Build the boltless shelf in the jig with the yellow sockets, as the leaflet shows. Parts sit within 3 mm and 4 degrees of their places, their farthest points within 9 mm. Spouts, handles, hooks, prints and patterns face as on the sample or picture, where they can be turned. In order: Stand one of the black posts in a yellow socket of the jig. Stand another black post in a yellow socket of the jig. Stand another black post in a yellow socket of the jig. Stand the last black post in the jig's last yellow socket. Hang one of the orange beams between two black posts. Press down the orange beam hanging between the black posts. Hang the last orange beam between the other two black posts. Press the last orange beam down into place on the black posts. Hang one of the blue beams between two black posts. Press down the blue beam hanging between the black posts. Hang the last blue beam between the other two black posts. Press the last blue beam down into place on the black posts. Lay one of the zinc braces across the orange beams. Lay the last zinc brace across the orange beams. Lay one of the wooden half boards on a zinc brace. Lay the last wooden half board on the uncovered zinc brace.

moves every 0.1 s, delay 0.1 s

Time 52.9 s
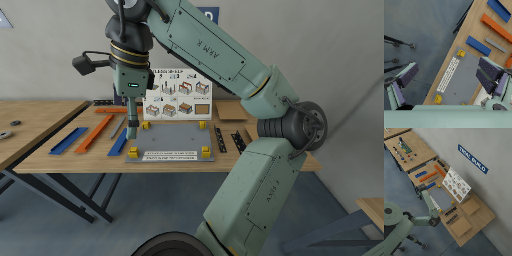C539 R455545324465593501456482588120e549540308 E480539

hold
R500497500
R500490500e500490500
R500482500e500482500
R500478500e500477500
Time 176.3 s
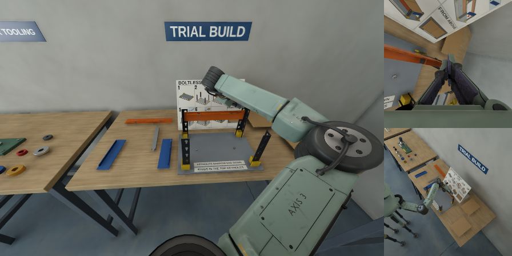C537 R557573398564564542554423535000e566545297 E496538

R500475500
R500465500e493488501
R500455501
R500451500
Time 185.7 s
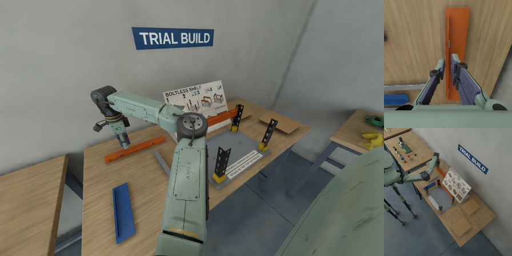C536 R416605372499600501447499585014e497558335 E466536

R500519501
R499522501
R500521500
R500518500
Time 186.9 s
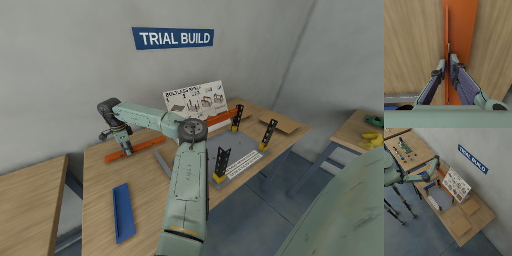C536 R416618372500600500447500585003e498564336 E466536

hold
hold
hold
hold
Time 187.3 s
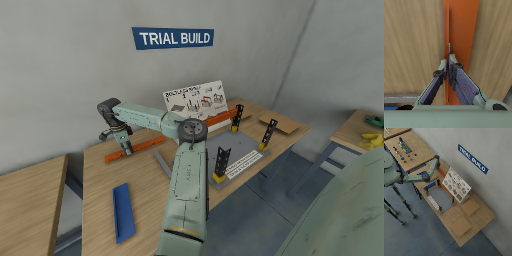C536 R416618372500600500447500585003e498564336 E466536

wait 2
R500497500
R500493500
R500484500
R500476500
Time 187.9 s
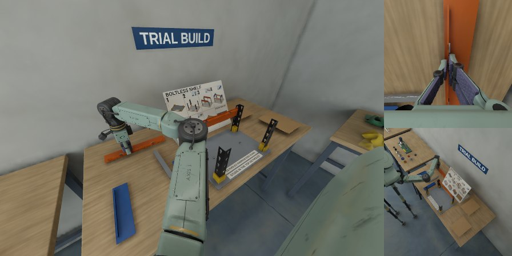C536 R416616372499600499447500585002e498563336 E466536

R499469500501503499500
R498469501501507499500
R495476502500515499500
R494484503500521500500
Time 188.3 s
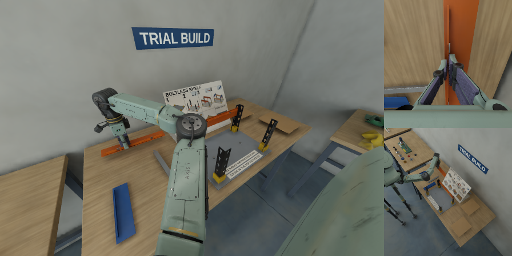C536 R415606372500600500451500587002e497558335 E466536

R492492504500527500500
R493497504501529500500
R494499503501531500500
R496499502501531500500
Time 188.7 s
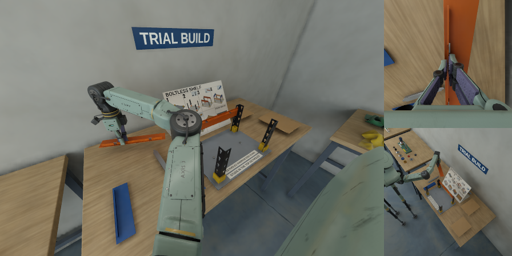C536 R412602374499600500491500600002e492555334 E466536

R498499501500531500500
R499499501500532499500
R501500500500531499500
R502500499500531499500
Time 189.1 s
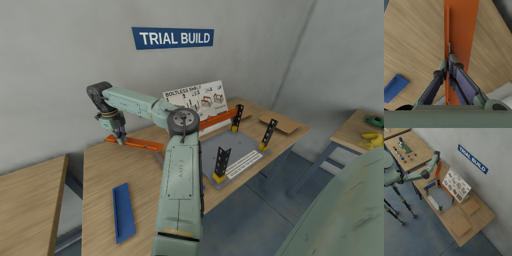C536 R411602375499600500531500595002e491554334 E466536

R504501499500531500500
R505502498500530500500
R505506498500526500500
R504511498500521499500
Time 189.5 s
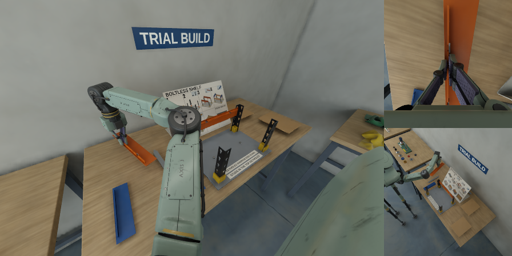C536 R413603374499600500573501569002e494552333 E466536

R503517499500513499500
R502520499500507499500
R500516499499503500500
R500511500
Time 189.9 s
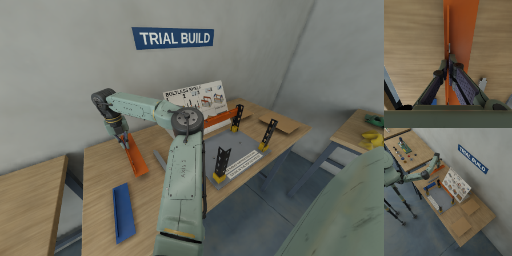C536 R414610374500600501583500556002e495554334 E466536

hold
R500501500
hold
hold
hold
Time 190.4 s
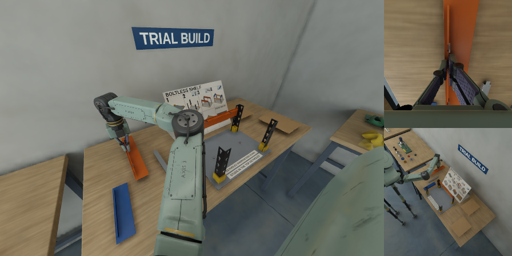C536 R414613374499600500584501555002e495556334 E466536

hold
R500498499
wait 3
R501502501
R501507501500501499500
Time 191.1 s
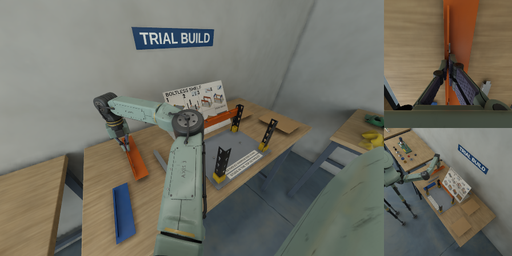C536 R414613373499600500584501555002e495555334 E466536

R501511501
R500512501500500499500
R501509500
R501505500
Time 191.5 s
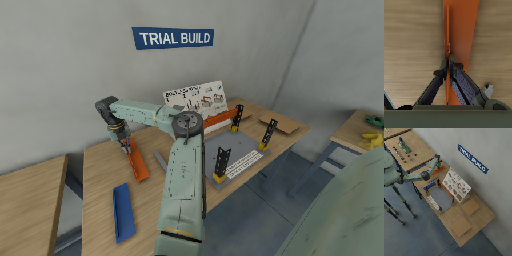C536 R414617374500600500584500554002e495557335 E466536

hold
hold
R500502500500500500510
R500502500500500500508
hold
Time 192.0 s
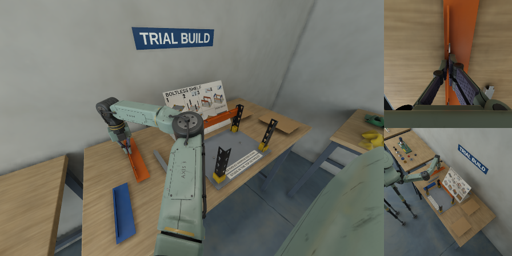C536 R414618374500600500584500555004e495558335 E466536

hold
hold
hold
R501497501500500500540
R500491500500500500540
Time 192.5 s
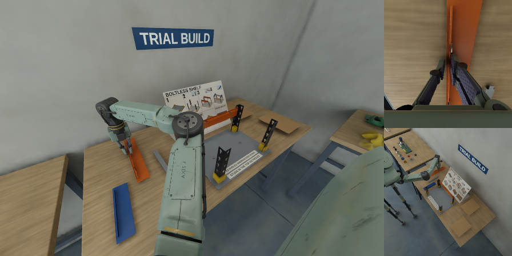C536 R414618374500600501584500555014e495557335 E466536

R498481499501501499540
R494474497502501499540
R484472494506501497535
R475475491510502496500
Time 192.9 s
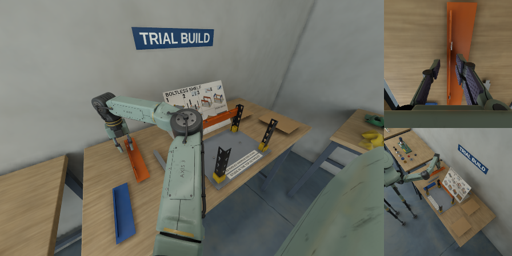C536 R412610373501600503584497554044e492552334 E466536

R462480486515503495500
R454486483519504495500e458485493
R448490479522504496500e454495494
R448492477523503499500e456497492
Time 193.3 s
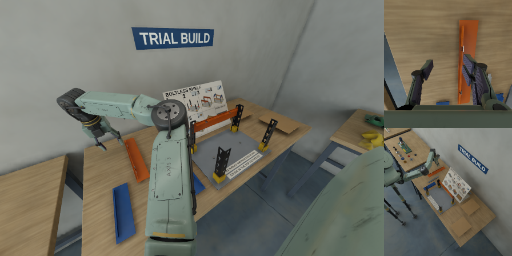C536 R399603369508597521586482548066e481546331 E466536

R448493475523501502500
R450494473523499505500e462498489
R452496471523498508500e466506492
R452498469523497511500
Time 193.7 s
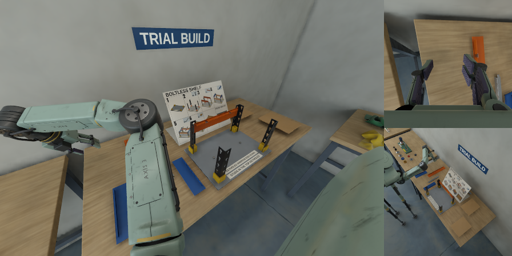C536 R375599357507583555587469537066e459546327 E466536

R456499470520496512500
R461500470517494513500
R471501476513495511500
R482501484508496507500
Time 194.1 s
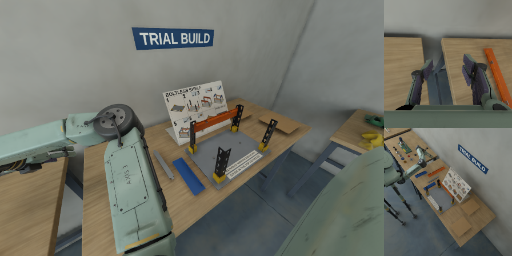C536 R359599346492567574590473534066e450546323 E466536

R492500493504498504500
R497500498
hold
hold
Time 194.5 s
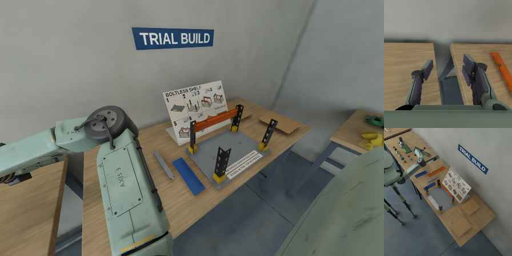C536 R354599342485560579591476535066e447546322 E466536

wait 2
B500499500
B499496500
B499492500
B498487500
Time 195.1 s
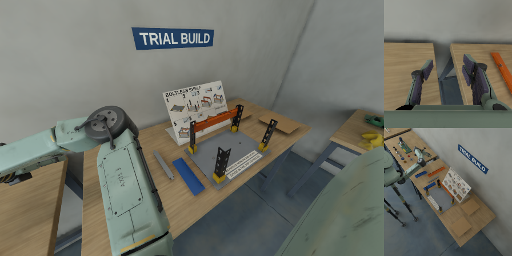C536 R354599342485560578590476535066e448546322 E466536

B497483500
B497479500
B496475500
R500500500 B496471500
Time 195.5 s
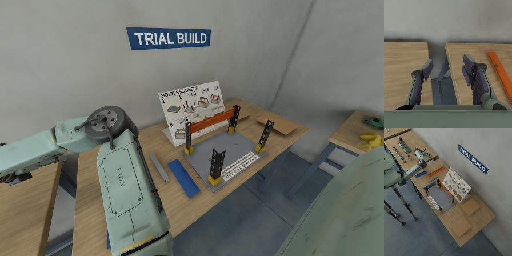C536 R354599342485560578591476535066e449546323 E466536

B495468500
B495465500
B494462500
B494459500
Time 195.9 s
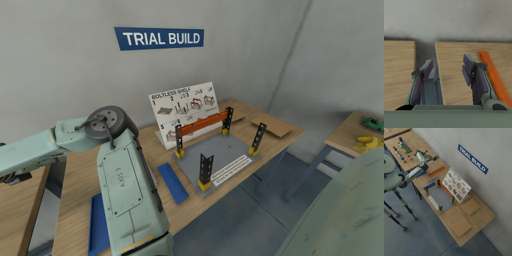C536 R354599342485560578591476535066e447546322 E466536

B493458500
B493456500
B493455500
B493454500
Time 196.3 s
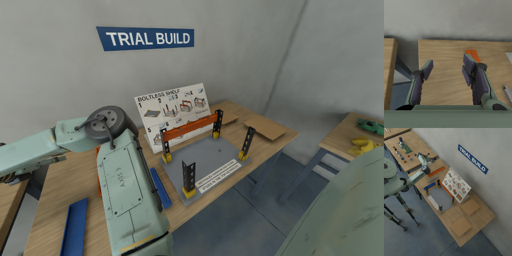C536 R354599342485560578591476535066e448546322 E466536

B493453500
B493453500
B493454500
B493455500
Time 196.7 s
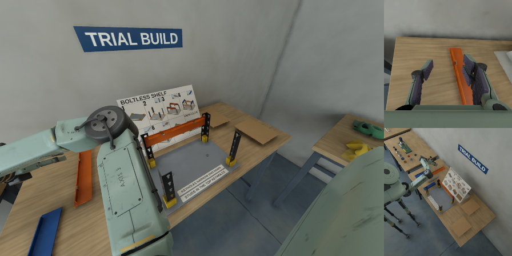C536 R354599342485560578591476535066e450546323 E466536

B493457499
B493459499
B494459500
B494462500
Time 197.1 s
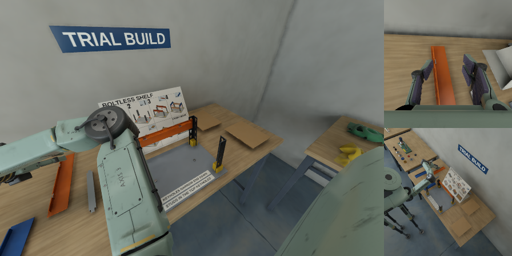C536 R354599342485560578590476535066e448546322 E466536

B495465500
B495469500
B496472500
B496475500
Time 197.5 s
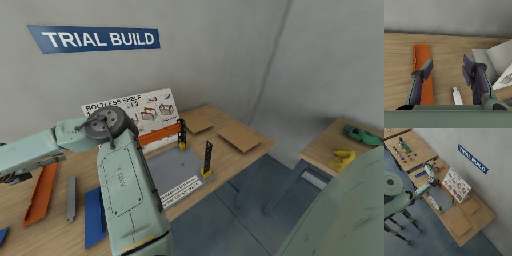C536 R354599342485560578591477535066e449546322 E466536

B497479500
B497483500
B498488500
B499493500
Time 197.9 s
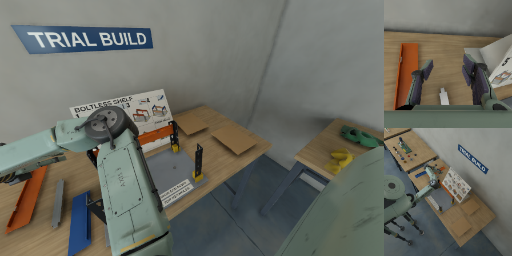C536 R354599342485560578591477535066e447546322 E466536

B500497500
hold
hold
hold
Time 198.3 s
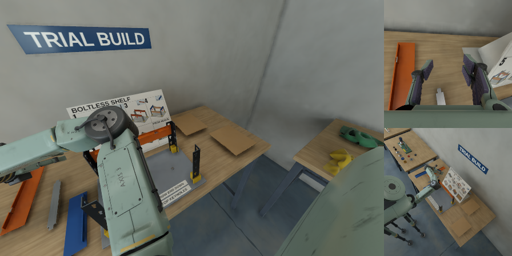C536 R354599342485560578591476535066e447546322 E466536

E501500
E516501
E545505
E578509
E602512
